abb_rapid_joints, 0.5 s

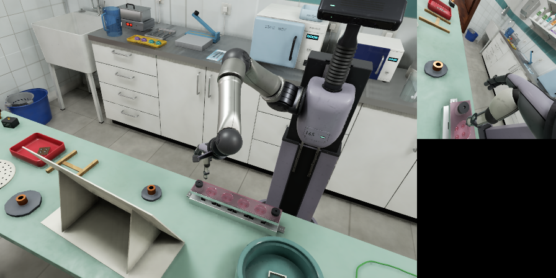R joints 139 33 25 91 115 99 -16, 460 -310 141, 8 -11 -99, -71 -70 2, 71, tips 12 -2 104, 21 80 105, 6 81 105, -8 34 55. Torso joints 729. Base. Camera 1069 -37 765, -73 -31 -61, -42 91 5
MoveAbsJ [139.4,33.3,25.0,90.7,114.7,99.2,-15.7], vmax, fine, tool0;
g_MoveTo 70.5;
Set_thumb [11.9,-2.4,104.4];
Set_index [20.7,80.5,105.4];
Set_middle [5.7,81.0,105.5];
Set_ring [-8.2,33.7,54.8];
Set_torso [729.2];
Set_base [0.0,0.0,0.0];

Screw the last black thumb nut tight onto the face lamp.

MoveAbsJ [160.1,41.2,21.2,120.1,87.6,91.4,-30.6], vmax, fine, tool0;
Set_thumb [12.8,-2.0,104.4];
Set_index [20.4,80.4,105.2];
Set_middle [5.6,81.2,105.5];
Set_ring [-8.2,33.8,55.1];
Set_torso [728.0];
Set_base [0.0,0.1,0.0];
